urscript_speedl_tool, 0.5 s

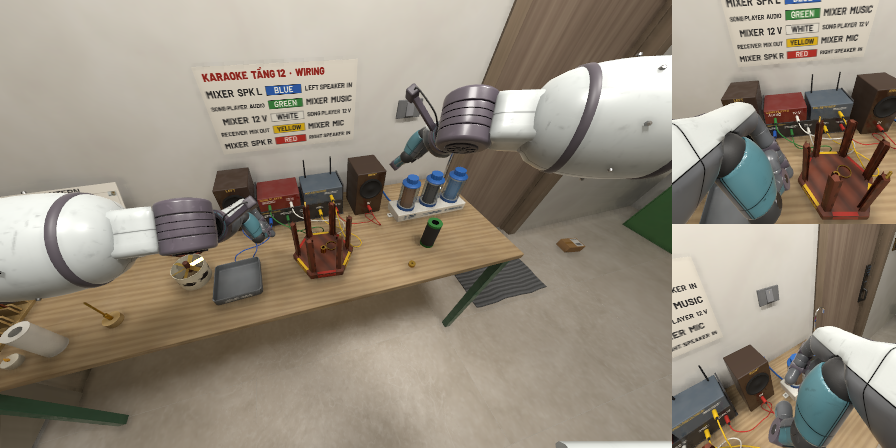R 174 310 553, -44 82 36, 64 1 77, 14, tips 24 34 133, 26 82 135, 8 54 93. L -181 445 408, 41 89 20, 43 0 -90, 0, tips 30 -54 100, 26 -60 154, 8 -54 93. Base. Head 0 45. Camera 741, 0 71 71, 100 0 0

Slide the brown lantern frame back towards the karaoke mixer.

speedl(in_tool([0.000, 0.000, 0.000, 0.00, 0.00, 0.00]), a=5) # right
rq_move(225) # right
set_thumb([0.000, 0.000, 0.000]) # right
set_index([0.000, 0.000, 0.000]) # right
set_middle([0.000, 0.000, 0.000]) # right
speedl(in_tool([0.145, -0.144, -0.100, 0.15, 0.15, -0.25]), a=5) # left
rq_move(255) # left
set_thumb([0.000, 0.000, 0.000]) # left
set_index([0.000, 0.000, 0.000]) # left
set_middle([0.000, 0.000, 0.000]) # left
set_base([0.000, 0.000, 0.000])
set_head([0.00, 0.00])
